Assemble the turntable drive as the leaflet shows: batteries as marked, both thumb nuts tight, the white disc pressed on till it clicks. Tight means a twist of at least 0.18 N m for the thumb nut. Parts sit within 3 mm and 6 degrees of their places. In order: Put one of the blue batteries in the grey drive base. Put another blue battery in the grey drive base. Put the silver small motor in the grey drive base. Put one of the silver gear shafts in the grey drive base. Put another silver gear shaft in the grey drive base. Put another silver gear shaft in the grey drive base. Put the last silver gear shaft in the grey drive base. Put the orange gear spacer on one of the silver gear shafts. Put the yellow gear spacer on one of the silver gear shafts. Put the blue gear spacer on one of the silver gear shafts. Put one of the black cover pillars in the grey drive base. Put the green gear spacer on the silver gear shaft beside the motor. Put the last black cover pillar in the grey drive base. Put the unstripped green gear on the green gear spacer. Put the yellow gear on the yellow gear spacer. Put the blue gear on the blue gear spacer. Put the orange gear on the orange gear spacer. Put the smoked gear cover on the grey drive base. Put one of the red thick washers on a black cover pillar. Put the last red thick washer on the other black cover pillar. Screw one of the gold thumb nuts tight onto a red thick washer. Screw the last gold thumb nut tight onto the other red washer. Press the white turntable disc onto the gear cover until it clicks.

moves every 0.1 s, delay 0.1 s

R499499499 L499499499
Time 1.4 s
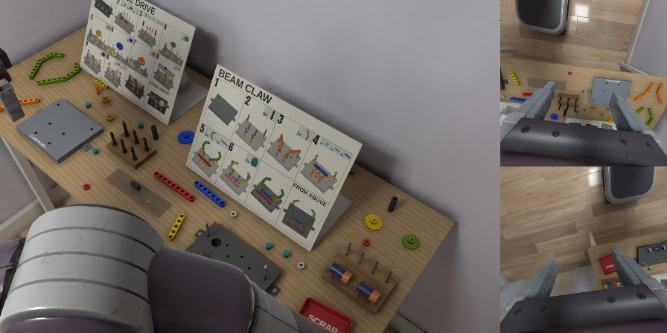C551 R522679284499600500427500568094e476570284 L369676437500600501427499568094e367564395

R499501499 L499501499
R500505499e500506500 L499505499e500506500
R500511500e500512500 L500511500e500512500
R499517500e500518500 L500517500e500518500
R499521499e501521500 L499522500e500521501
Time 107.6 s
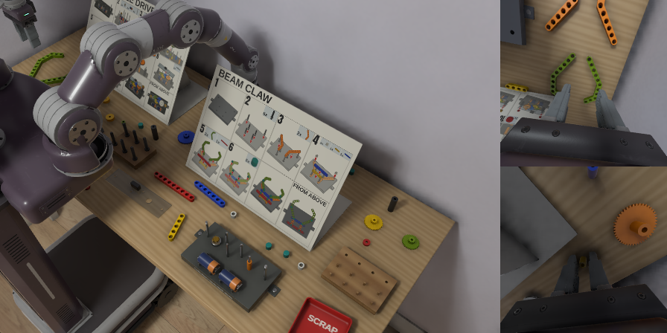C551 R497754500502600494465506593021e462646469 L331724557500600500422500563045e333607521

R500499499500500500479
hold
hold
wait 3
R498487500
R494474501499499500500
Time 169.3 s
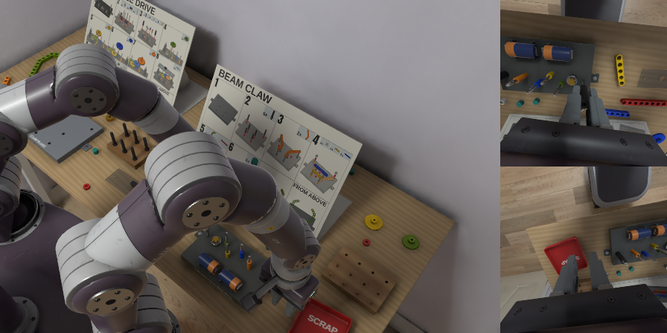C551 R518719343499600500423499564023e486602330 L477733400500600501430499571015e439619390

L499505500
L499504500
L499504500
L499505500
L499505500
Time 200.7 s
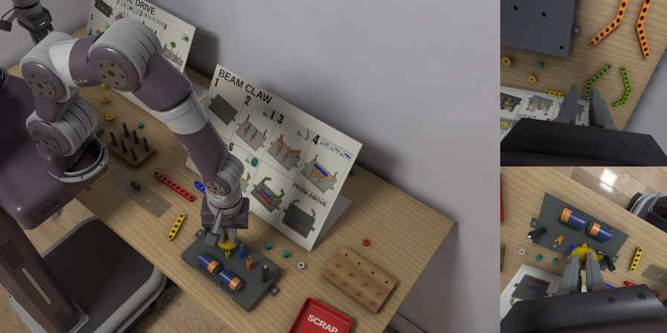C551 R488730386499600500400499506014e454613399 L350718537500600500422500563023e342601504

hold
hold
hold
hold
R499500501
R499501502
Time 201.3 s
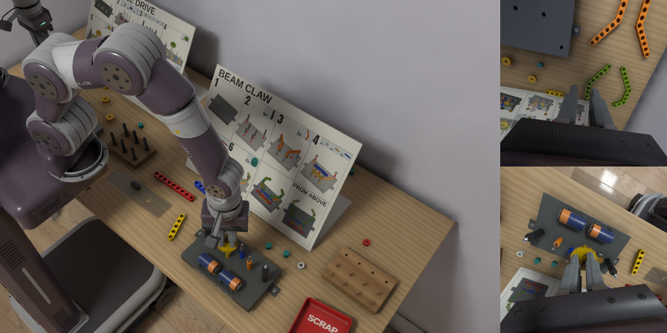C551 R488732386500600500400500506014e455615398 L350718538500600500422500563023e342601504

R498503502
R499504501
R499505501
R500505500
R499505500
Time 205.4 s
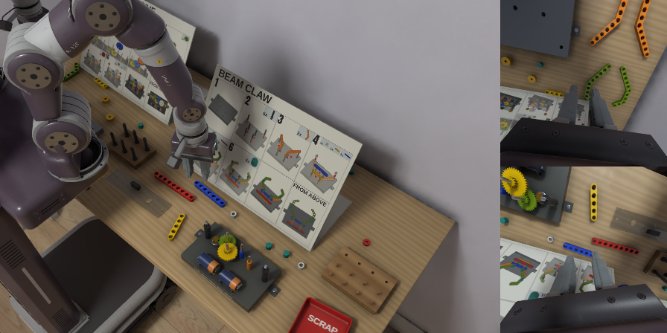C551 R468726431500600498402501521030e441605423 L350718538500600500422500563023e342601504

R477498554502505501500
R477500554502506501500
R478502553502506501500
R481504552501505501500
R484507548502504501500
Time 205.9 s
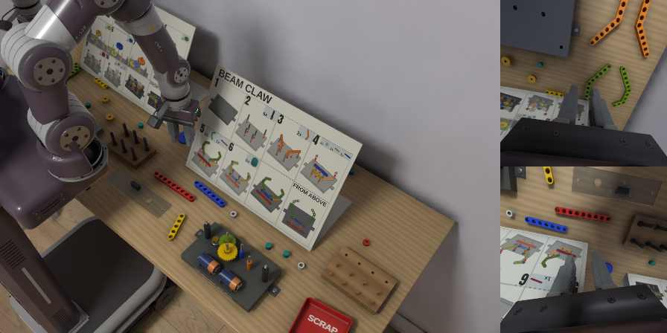C551 R457726458500600498405501531030e435605438 L350718538500600500422500563023e342601504

R488512546502504501500
R493518543502505500500
R498527538501505500500
R502533532501504501500
R504531523502503501500
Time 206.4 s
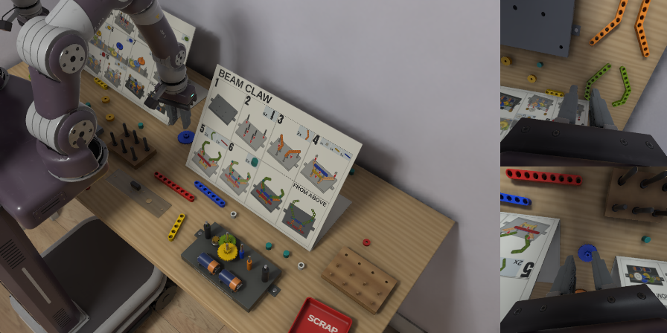C551 R453736480500600497408501538030e435614454 L350718538500600500422500563023e342601504

R505524514502503500500
R503513506
hold
hold
hold
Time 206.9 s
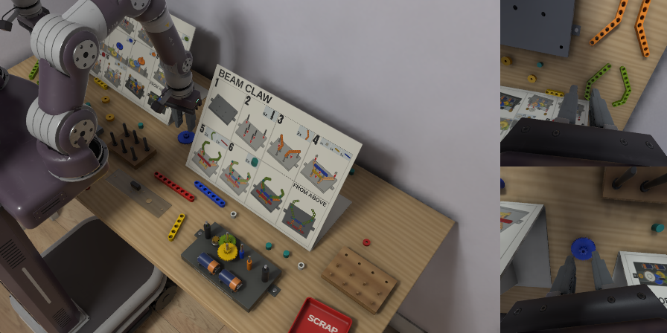C551 R455744486500600499409500541030e439623462 L350718538500600500422500563023e342601504

hold
hold
R500500499
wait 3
R499506498
R499513497500500500496
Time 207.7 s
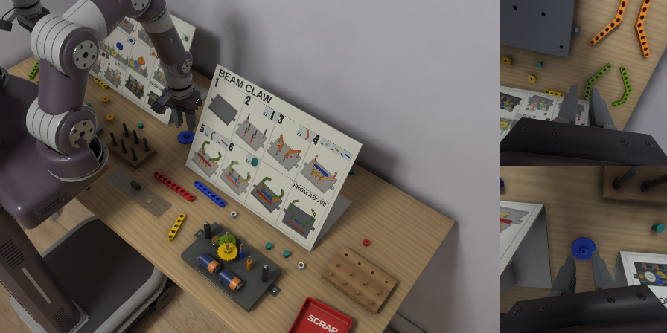C551 R455744486500600499409500541030e439623462 L350718538500600500422500563023e342601504

R499516497
R499515498
R499513499
R500510499
R500505499
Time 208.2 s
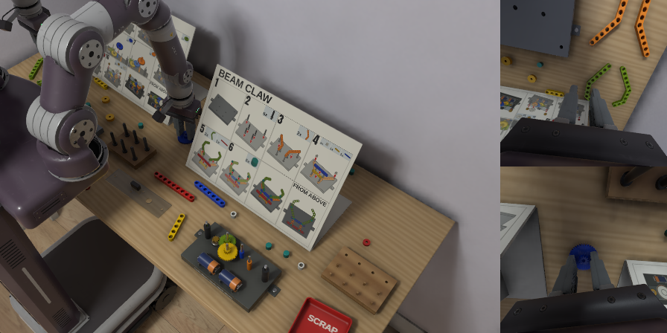C551 R454752485500600499409500541026e441629465 L350718538500600500422500563023e342601504

hold
hold
R500499499501500500474
hold
R500499499500500500500
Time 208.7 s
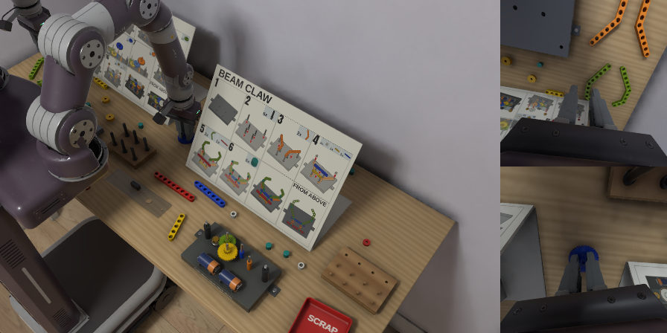C551 R454753485500600500409500541014e442630465 L350718538500600500422500563023e342601504

hold
hold
hold
R499488498
R498476496500501500500
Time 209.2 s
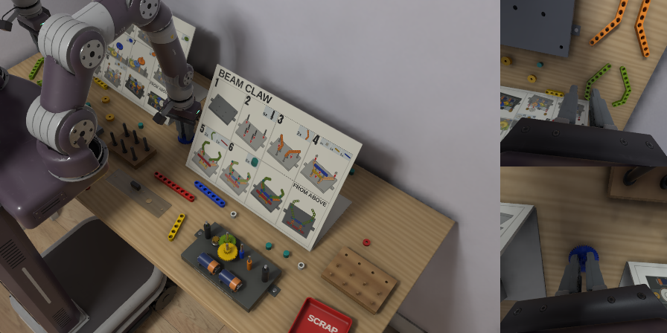C551 R454753485500600499409500541014e442630465 L350718538500600500422500563023e342601504

R495467490500502500500
R493464483499504500500
R495462476499505500500
R498462471499505501500
R502468468499505501500
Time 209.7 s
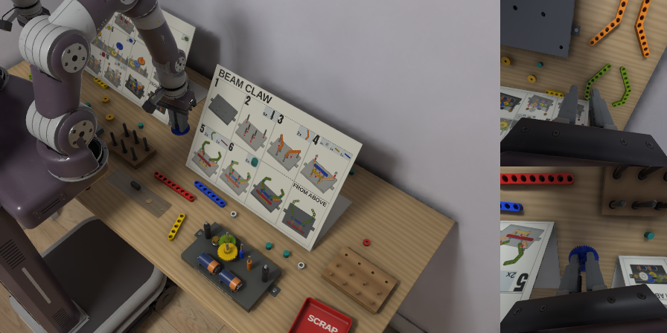C551 R452735477500600500411500546014e436616456 L350718538500600500422500563023e342601504

R506477467499505500500
R510483463499505500500
R514487458499506500500
R519491453499506500500
R523494450499506500500
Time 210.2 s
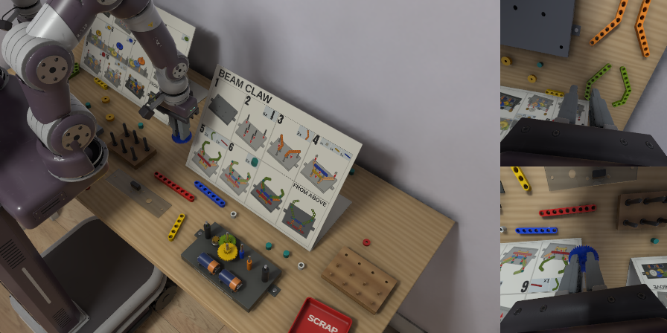C551 R457725458499600500416499555014e434605439 L350718538500600500422500563023e342601504

R525497449499506499500
R525499448499507499500
R525500449498507499500
R527501449498506499500
R527502449498506500500
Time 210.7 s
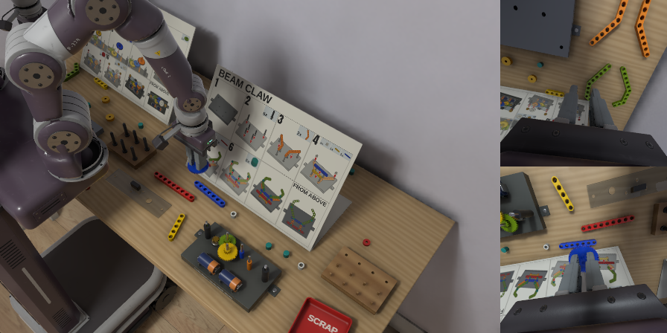C551 R470724432499600501423499564014e440604425 L350718538500600500422500563023e342601504

R527503449498506500500
R527503449498507499500
R527503450498507499500
R527503450499506499500
R527503450499506499500
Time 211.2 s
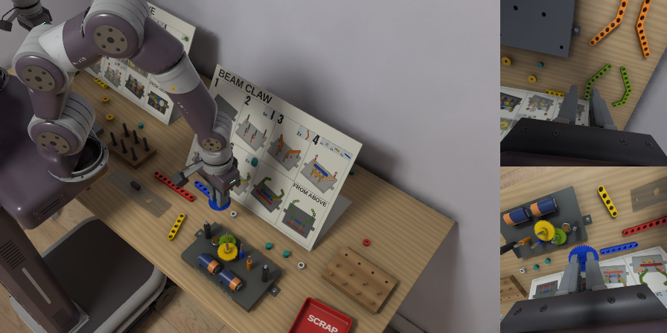C551 R484726407499600500431499572014e449608412 L350718538500600500422500563023e342601504

R527503451499506499500
R524505455498506500500
R516511470
R508516486499502499500
R503511495
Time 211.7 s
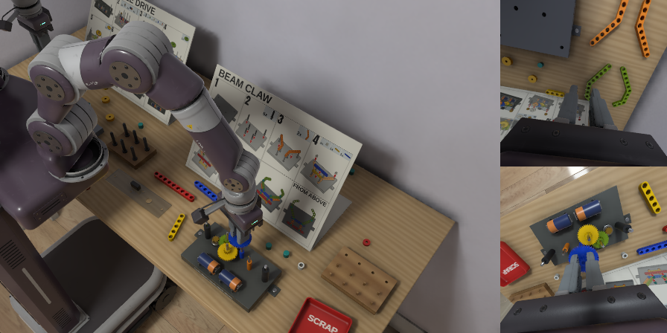C551 R496730387499600500437499578014e457615400 L350718537500600500422500563023e342601504

hold
R499500500
hold
hold
R499499500
hold
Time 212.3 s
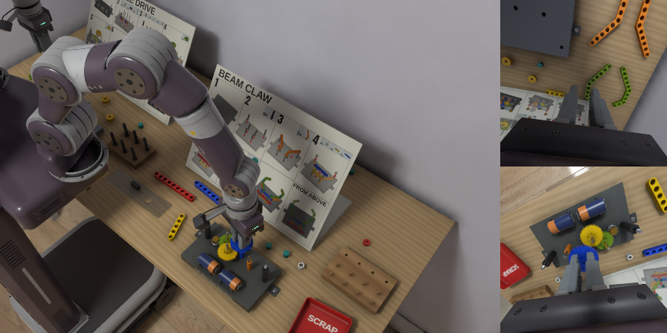C551 R496732386500600500438500578014e459617399 L350718538500600500422500563023e342601504

hold
R499499501
hold
R499499500
hold
R499500500
R499502500
R499504500
R500505500
R500505500
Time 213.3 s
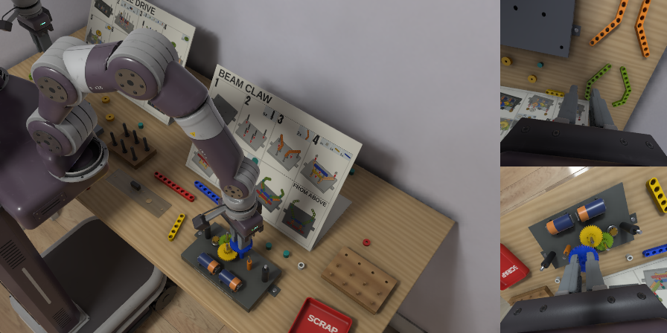C551 R496733386500600500438500578014e459618399 L350718538500600500422500563023e342601504

R499505500
R499505500
R499505500
R499505500
R499505500
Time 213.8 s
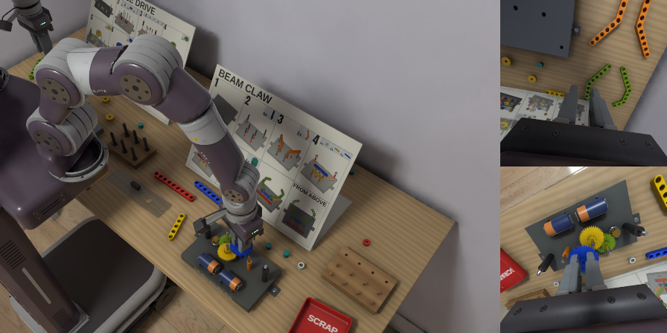C551 R496736386500600500438500578014e461620398 L350718538500600500422500563023e342601504

R500504500
R500504500
R499505500
R499505500
R499505500
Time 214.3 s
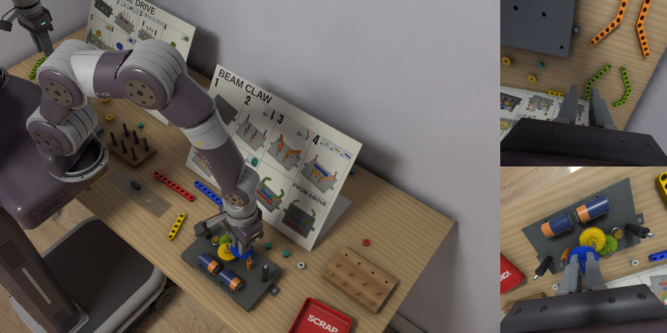C551 R496739386500600500438500578014e463622398 L350718538500600500422500563023e342601504

R499505500
R499503500
R499501500
hold
hold
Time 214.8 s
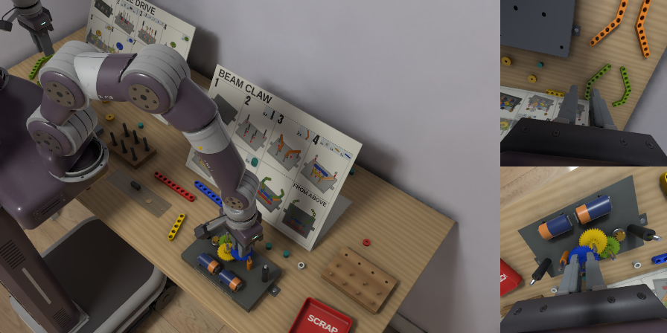C551 R496741386500600500438500578014e464623397 L350718538500600500422500563023e342601504

R499500500500500501514
R499500500500500501508
hold
hold
R499492501
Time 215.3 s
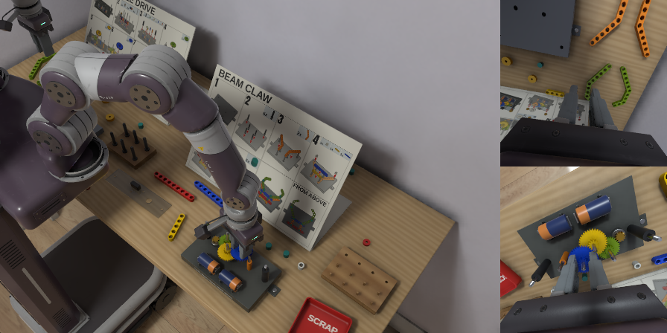C551 R496742386499600500438500578022e464624397 L350718538500600500422500563023e342601504

R499481501
R496473507500499500500
R490470519500498500500
R483474532500496500508
R478480543500495500500
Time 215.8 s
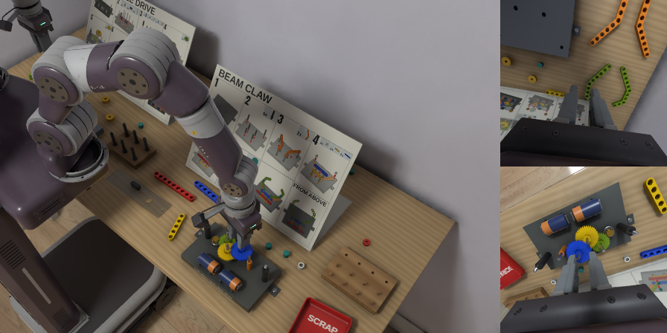C551 R494732390499600499437500578022e459616401 L350718537500600500422500563023e342601504

R476487548500495500500
R475490550501495500500
R474490550501495500500
R474491550501495500500
R474492551501495501500
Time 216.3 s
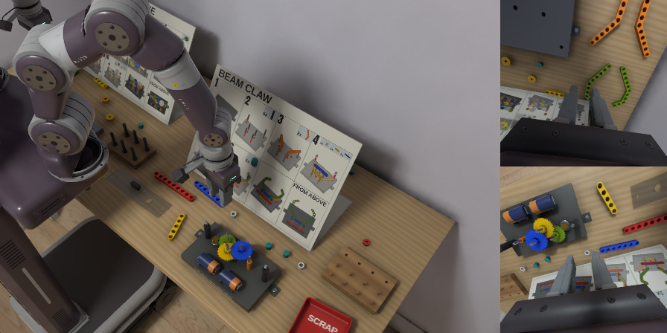C551 R482725414501600498430502572030e448607415 L350718538500600500422500563023e342601504

R475492551502495501500
R475492550502495501500
R475493550501494500500
R476494551501494500500
R477495552502495501500
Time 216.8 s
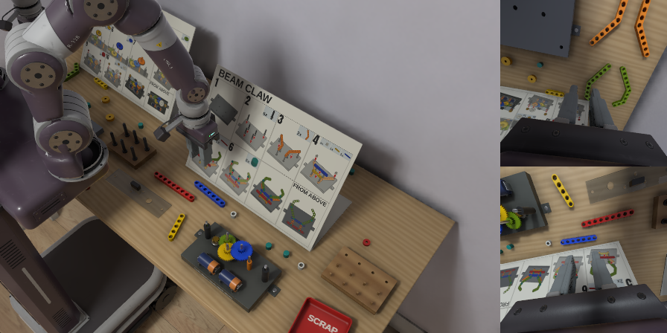C551 R469721440501600498424502565030e438603428 L350718538500600500422500563023e342601504

R478495552502495501500
R480496552502495501500
R484497548502496501500
R488498544501496501500
R493500540501496501500
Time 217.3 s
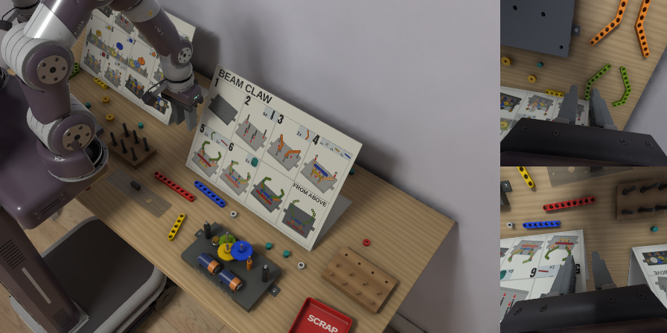C551 R459719466501600498418502558030e432603440 L350718538500600500422500563023e342601504

R498502540502496500500
R503504540502496500500
R509507542501496500500
R515509541501496501500
R520512540501496501500
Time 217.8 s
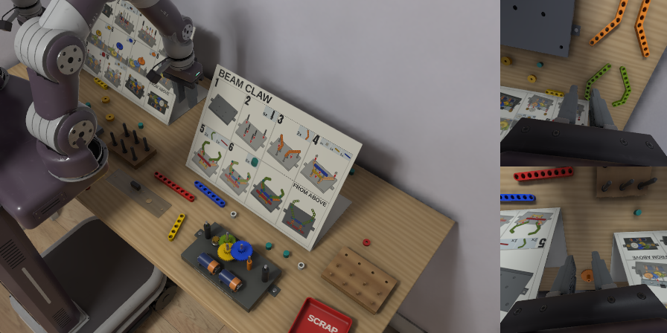C551 R459720487501600498414502552030e434609452 L350718538500600500422500563023e342601504

R524516538501496500500
R527521536501496500500
R529525533502496500500
R529529530502495500500
R524529525501496500500
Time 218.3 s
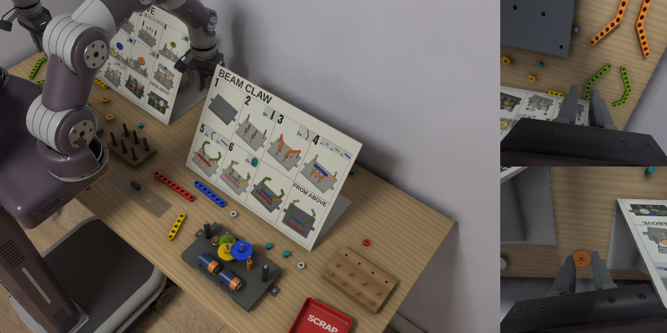C551 R472730507500600498411500545030e443624466 L350718538500600500422500563023e342601504

R518524517501497500500
R511516510
hold
hold
hold
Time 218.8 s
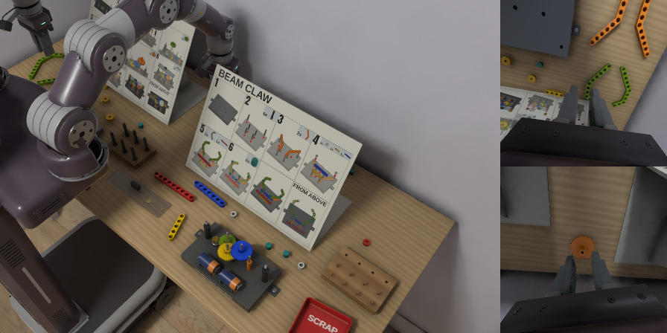C551 R480740515499600499409500541030e449637473 L350718538500600500422500563023e342601504

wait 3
R500500499
hold
hold
R500499499
hold
R500500499
R500508498
R501517498500500500496
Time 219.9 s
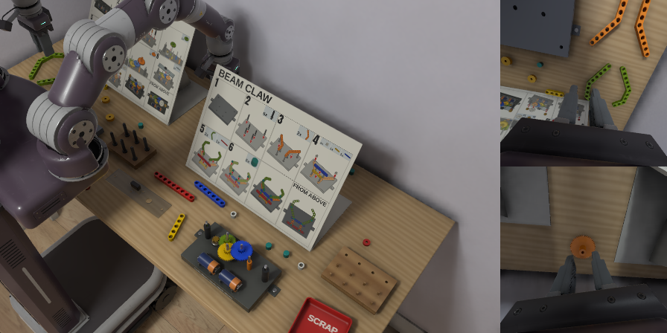C551 R480740515500600500409500541030e449638473 L350718538500600500422500563023e342601504

R501521498
R501520499
R500517499
R499514499
hold
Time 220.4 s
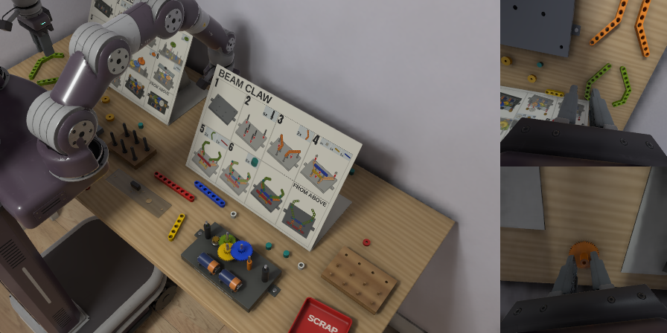C551 R480751514499600499409500541026e451645474 L350718538500600500422500563023e342601504

R500502499
hold
R500499499500500500475
hold
hold
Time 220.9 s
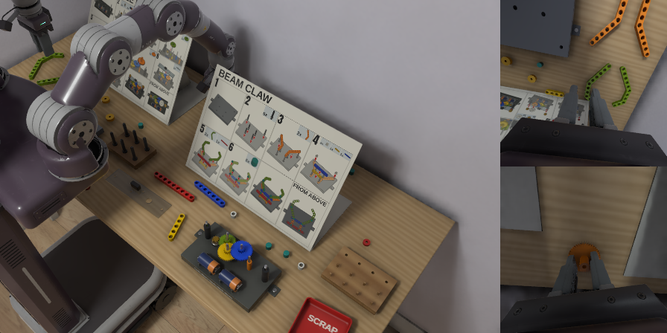C551 R480753514499600499409500541022e451646475 L350718538500600500422500563023e342601504

hold
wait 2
R498487499
R496475497
R490463491500502500500
R484457483500503500500
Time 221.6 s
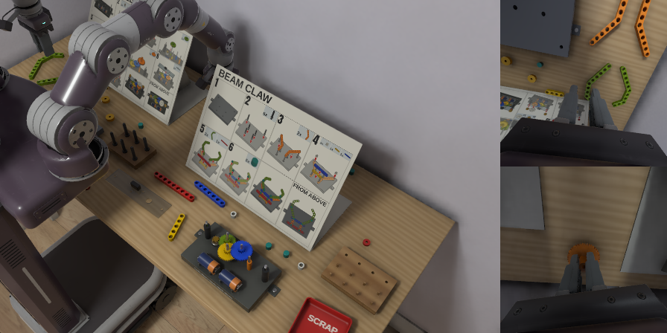C551 R480748514500600500409500541013e450642474 L350718538500600500422500563023e342601504

R479455478499504500500
R475458475499504501500
R472465471499504501500
R470471466499505500500
R471478462499505500500
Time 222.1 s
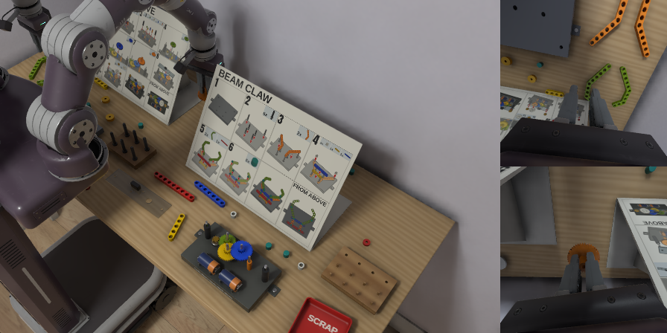C551 R469727503500600500412500547013e441619463 L350718538500600500422500563023e342601504

R473483458499505501500
R478488454499505501500
R484491451499506501500
R491494453499506501500
R497498456499505501500
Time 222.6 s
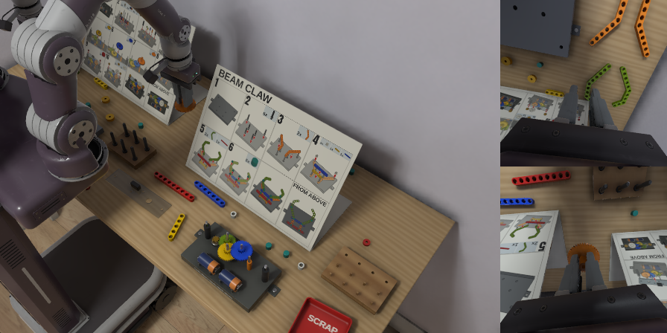C551 R457718481501600500417500555013e432605447 L350718538500600500422500563023e342601504

R505501457499505501500
R512504456499506500500
R520508453499507500500
R525511451499507500500
R527512453499507499500
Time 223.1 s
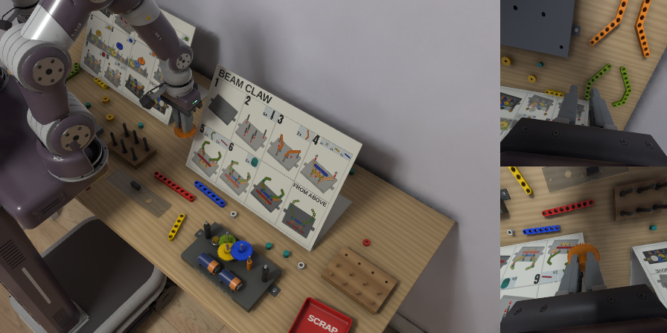C551 R460720459499600501423499564013e433603436 L350718538500600500422500563023e342601504

R527511457499506499500
R522509465499505499500
R515507475
R508504486499502499500
R503501495499501499500
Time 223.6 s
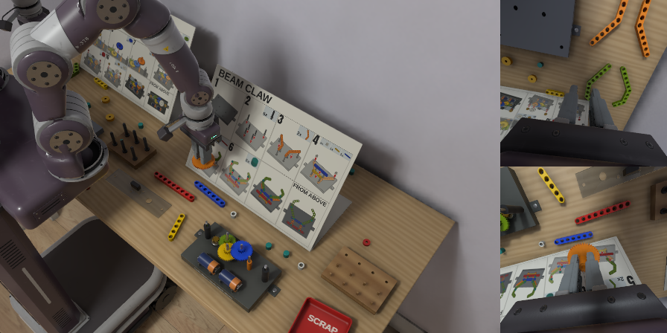C551 R472725439499600501429499570013e443606428 L350718538500600500422500563023e342601504

hold
hold
hold
B495496500
B486489500
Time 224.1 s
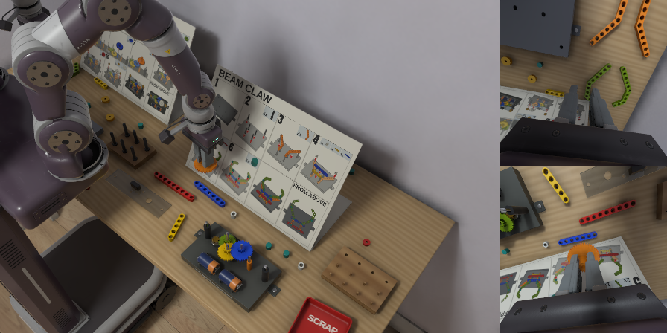C551 R473726438500600500430500571013e443606428 L350718538500600500422500563023e342601504

B475480500
B466473500
B458467500
B453463500
B450460500
